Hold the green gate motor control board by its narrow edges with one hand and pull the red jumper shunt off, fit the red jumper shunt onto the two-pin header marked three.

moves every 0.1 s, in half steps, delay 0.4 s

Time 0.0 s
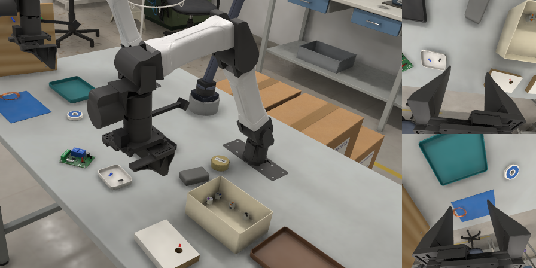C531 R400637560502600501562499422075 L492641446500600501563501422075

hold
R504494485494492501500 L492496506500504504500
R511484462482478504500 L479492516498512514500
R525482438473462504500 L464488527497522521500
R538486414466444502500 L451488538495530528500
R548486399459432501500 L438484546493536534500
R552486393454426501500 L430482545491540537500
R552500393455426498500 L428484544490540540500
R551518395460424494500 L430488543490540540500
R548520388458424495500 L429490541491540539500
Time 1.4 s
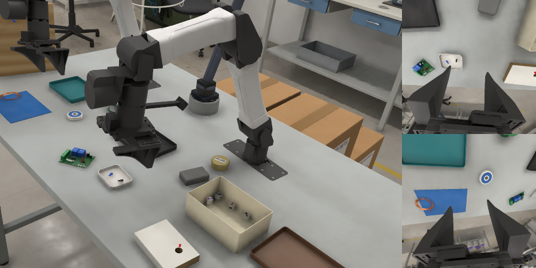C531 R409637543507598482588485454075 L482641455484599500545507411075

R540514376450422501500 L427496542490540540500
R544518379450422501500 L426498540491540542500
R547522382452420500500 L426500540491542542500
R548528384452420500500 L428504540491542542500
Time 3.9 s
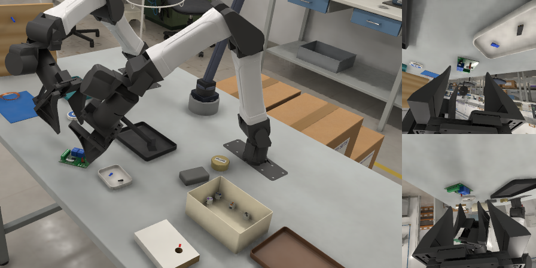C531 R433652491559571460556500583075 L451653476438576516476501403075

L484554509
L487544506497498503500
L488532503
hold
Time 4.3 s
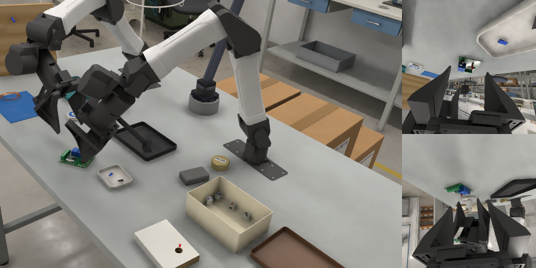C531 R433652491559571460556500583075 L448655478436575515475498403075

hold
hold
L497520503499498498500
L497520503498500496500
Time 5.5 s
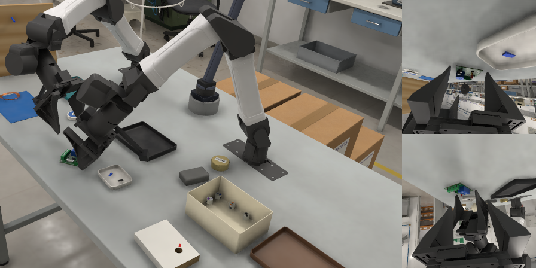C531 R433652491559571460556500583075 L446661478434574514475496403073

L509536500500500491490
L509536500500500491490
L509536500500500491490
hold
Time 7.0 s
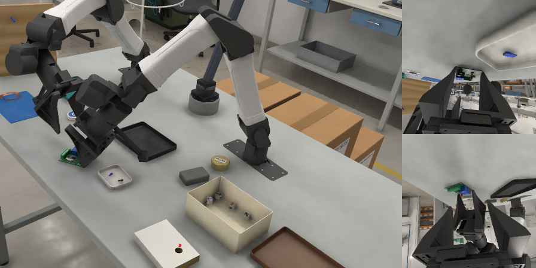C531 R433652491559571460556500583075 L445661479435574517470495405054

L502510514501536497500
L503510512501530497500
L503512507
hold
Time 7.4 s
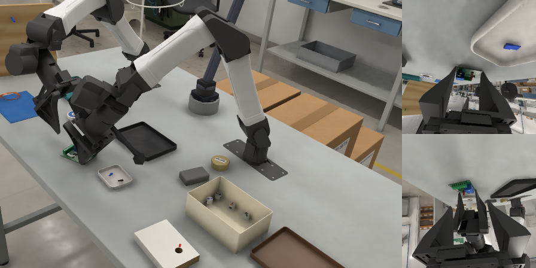C531 R433652491559571460556500583075 L445661481440575527454495412054

L503514503
L503514503504506494500
hold
hold
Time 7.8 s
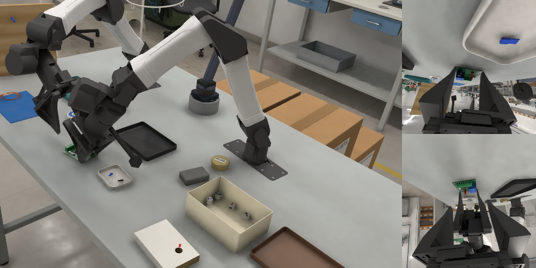C531 R433652491559571460556500583075 L445661482443575534443494418054

L503504501502502499514
L500496500501500502500
L500496500
R511508495500496496500 L500494500
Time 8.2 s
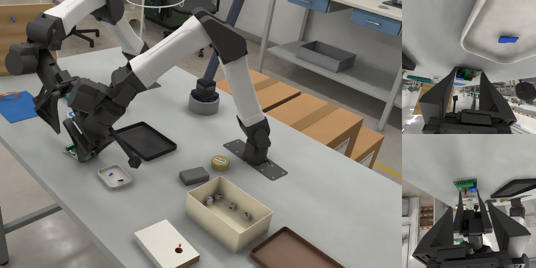C531 R433652491559571460556500583075 L445662483444575535442494419054

R512516492504500500500 L497478499500500504500
R512528488508502503500 L495462498499500507500
R511542480510502507500 L497458499502500510500
R507560473510502508500 L499458498506502513500
R503574472511504510500 L498450495508502518500
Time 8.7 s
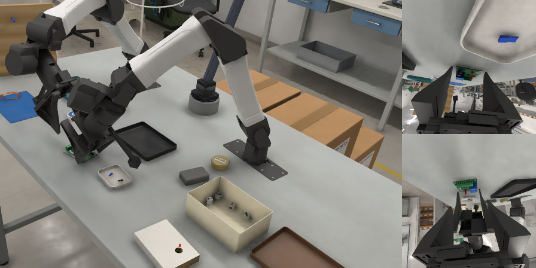C531 R433652491559571460556500583075 L445661483444575535442494419068

R497580479513504509500 L496448491512502521472
R498580492514504507500 L493456490512502521500
R498572501513504505500 L491462491509502520460
R499556503 L489470496507502516460
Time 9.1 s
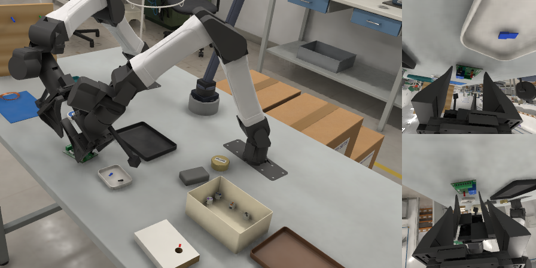C531 R435655490558572463556498583075 L445659483443574535442493419068

L492474502504502514460
hold
L496476502502502510462
hold
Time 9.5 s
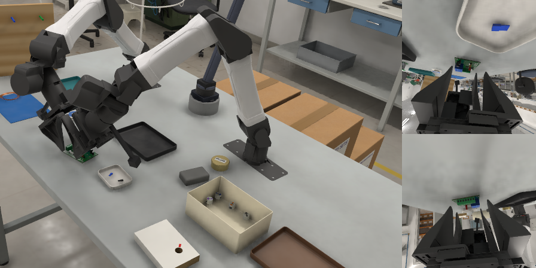C531 R436663489556575466556495582075 L444656481439569538442493419068

hold
hold
R503528501506502499500 L497492499502500504500
R501528497504502498500 L496506502503502501500
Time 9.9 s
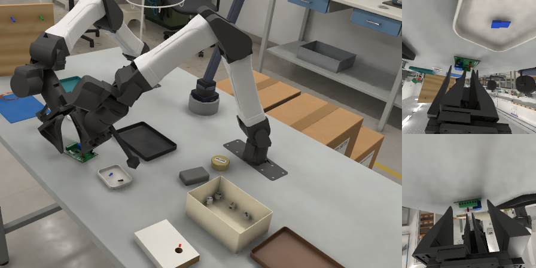C531 R435664489556576466557496582075 L444656481438568539442493419012

R500530496504504498500 L495510502
R500536500505504498491 L491510504503502503500
R502550510512502497500 L490512502
R505564520515502495500 L488512503
R506566523518502496500
L493514503505502502500
L493512503
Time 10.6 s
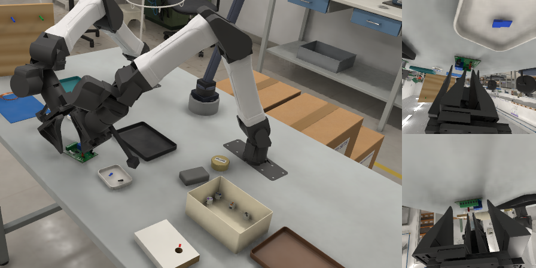C531 R435664488555575465557496582075 L444656481438567540441493419012

R506558522516500497460
R506558522516500497460
R503558516513500499490
R503558516513500499490
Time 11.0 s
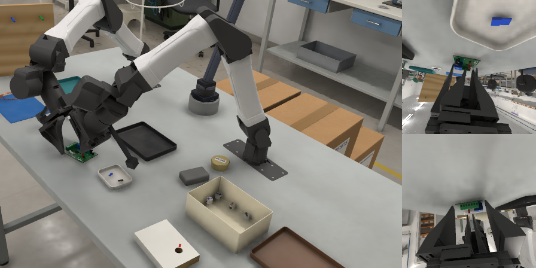C531 R435666488556575465557495582066 L443656481437567540441493419012

R503558516513500499490
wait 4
L493512503504502500500
L492512506505504502500
L490514507
L490516507
L489516505
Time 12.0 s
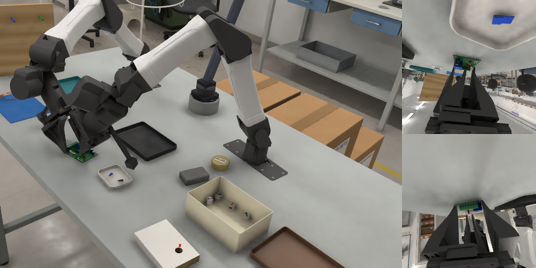C531 R435666489556575466557494582054 L443656482437566541441493420012

L489518505505504502500
L489518505
L492520506
L491516504
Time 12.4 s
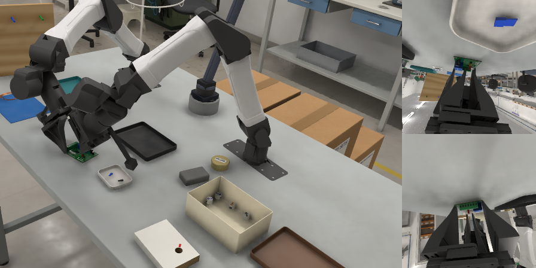C531 R435666489556575466557494582054 L443657482437566542440494420012

hold
hold
hold
L490504502499500503500
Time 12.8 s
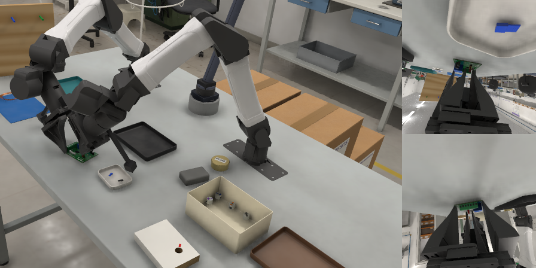C531 R435666489556575466557494582054 L442659483438566543440495420012

L487500501496496502500
hold
L488500499494494501500
hold
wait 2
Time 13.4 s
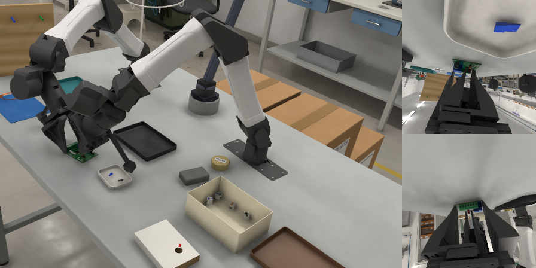C531 R435666489556575466557494582054 L442658483438565543440495421012

hold
L491498500499498503487
hold
hold
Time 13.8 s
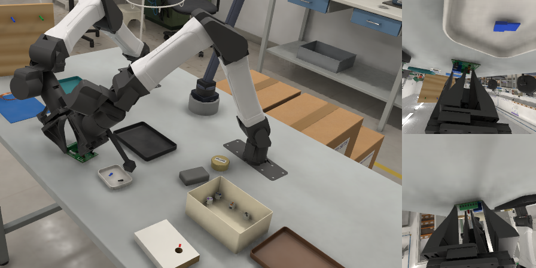C531 R435666489556575466557494582054 L442659483437566541441494420012

hold
hold
hold
L489474501499500507500
L487454501500502513500
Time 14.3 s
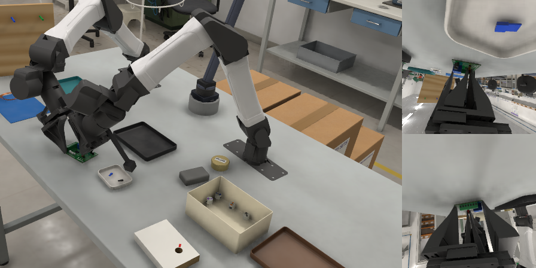C531 R435666489556575466558494582054 L442658483437566541441494420004

L485444500499502516500
L483436501498502519500
L481428502
L481420502497502521500
L480420500
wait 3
L484464503
L484466503
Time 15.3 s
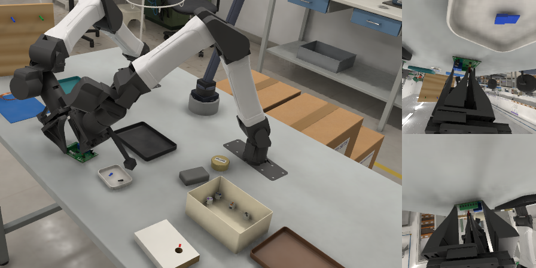C531 R435666489556575466557494582054 L442655483436565540441492420004

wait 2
L493490499499502503500
L503512497498500496500
L506520495497500493500
L508526494496500491500
L510528493495500489500
L512532492
L512534492494500487500
L512534492
L511530495
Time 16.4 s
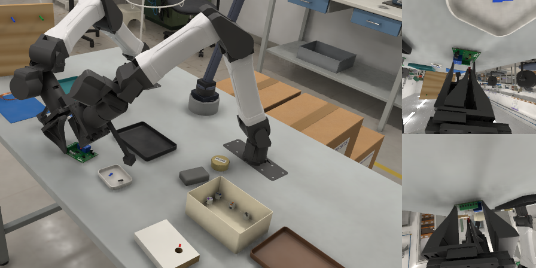C531 R435666489557575466557494582054 L441653482435565540441490420004

L509526496498500490500
L507522497
L507520497498500492500
hold
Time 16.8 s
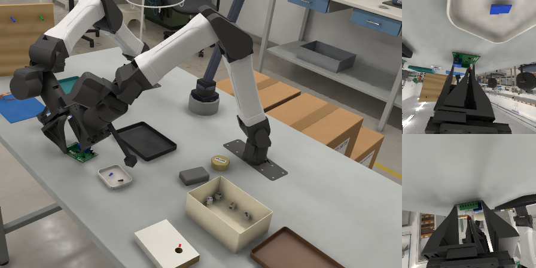C531 R435666489557575466557494582054 L442655482436567539441490420004

hold
hold
L499506503498506501500
L496498506500510504500
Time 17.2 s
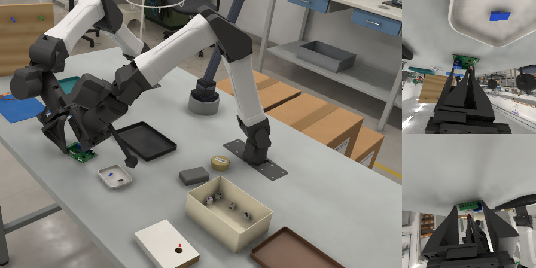C531 R435666489557575466557494582054 L443656482437568538441491420004

L496496506
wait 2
L498498505501506502500
L498498505
hold
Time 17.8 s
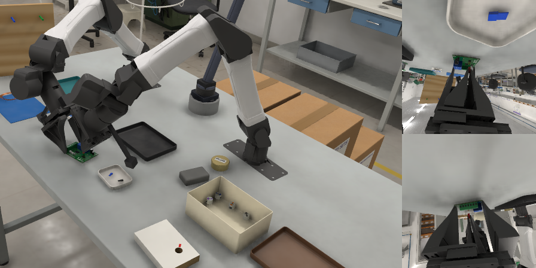C531 R435666489557575466557494582054 L443655482437567539440490421004

hold
L498500496498500501500
L498500492496498500500
L498498495
L497496499498500501500
hold
L498496501501500502500
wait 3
L498504501500500500500
L500510500501500497500
L500516500
L502522499502500495500
L502526499
L503530501503500492500
L507536501502500490500
L509540500501498488500
L511540499501498488500
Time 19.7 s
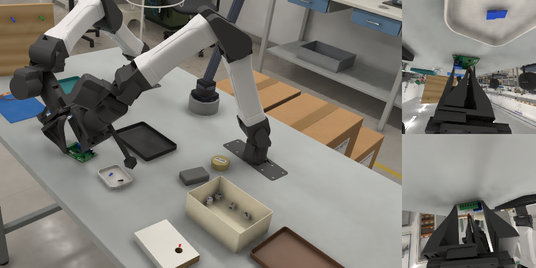C531 R435666489557575466557494582054 L443655482437567539439489421004

L514544498500498487500
L514544498
hold
hold
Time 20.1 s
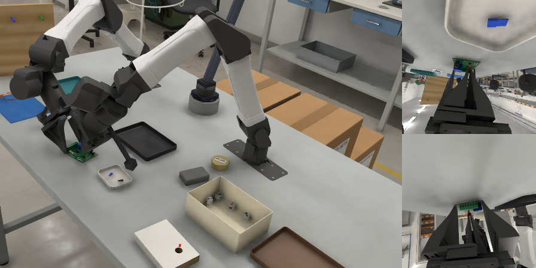C531 R435666489557575466557494582054 L443657482438568540439490421004

L518552501501498484500
L521562502502498481500
L523572503503498479500
L525580502
L525580502503498479500
L525576502503498479500
hold
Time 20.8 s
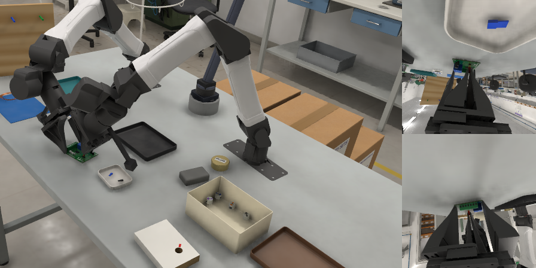C531 R435666489557575466557494582054 L443658482439568540439491421004

L524564500
L513534500499498489500
L502500499497498499500
L496480500495500504500
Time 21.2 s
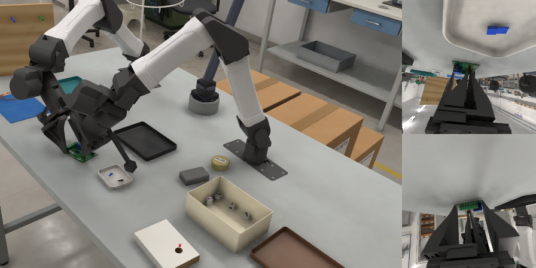C531 R435666489557575466558494582054 L443659482439568541439492421004

L491466500495500509500
L491466500
L493470499
L496484500497500503500
L500496500498498501500
L502500499497498499500
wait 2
R502528508506500499521 L500498500498500501514
R500504500500500500500 L500498500500500500500
R493500490
R489498485494500505500 L498494501
R485480487492500506500 L498478496499498503500
R481460487490502507500 L497458493500498504500
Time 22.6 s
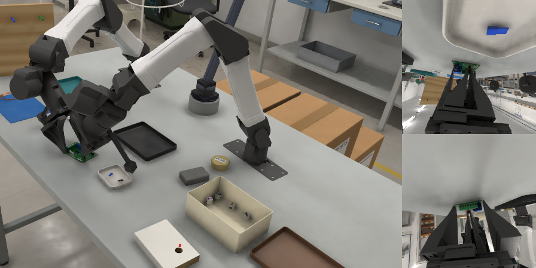C531 R436665490558574467557492581068 L443659482439568541439492421015

R478442490489500509500 L500440491499500507500
R476424496 L503424492498502505522
R470406507492498517500 L510406482492500502500
R463392526497498523500 L517394470485498496500
R456378553505498531500 L539390456479498488500
R453370581512498536500 L568394442474496477500
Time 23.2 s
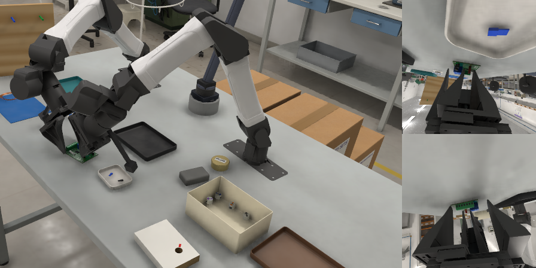C531 R436664490558574466558491581075 L443658482439568541439493421018

R453376609520496539500 L598404431470494468500
R456392630529496539500 L617416429469494461500
R462414623527496536500 L616434436473496464500
R469440605524496529500 L600452450479498468500
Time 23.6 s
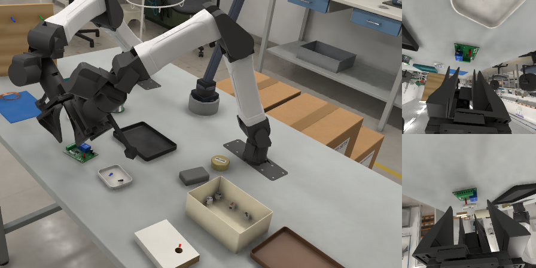C531 R433656491554578467558495581075 L444646479440570538439490422040

R479466578 L575470468485500476500
R485484553
hold
hold
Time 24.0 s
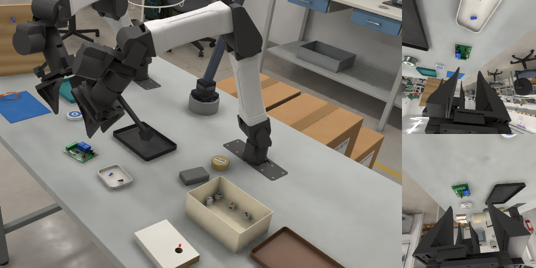C531 R428641504541587473558498581075 L454635470448581527440488421040

hold
hold
hold
hold
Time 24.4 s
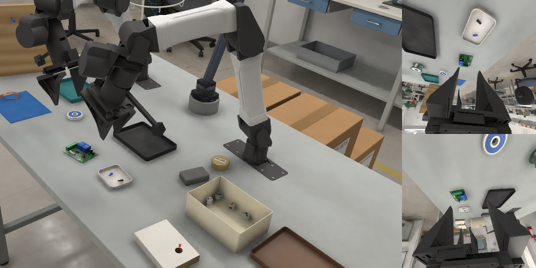C531 R426640510537591480558495581075 L461636468456586525439492421040

hold
hold
hold
hold
